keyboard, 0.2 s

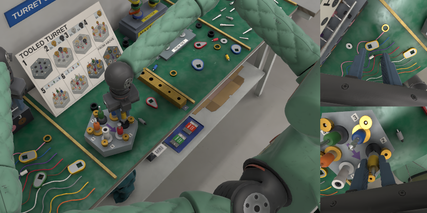R -111 1078 731, 0 100 0, 88 0 48, 20. L -443 966 688, 0 100 0, 97 0 -23, 29. Base. Camera 1198, 1 82 58, 100 -2 0

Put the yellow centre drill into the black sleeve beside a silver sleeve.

R> f10 s1 x20
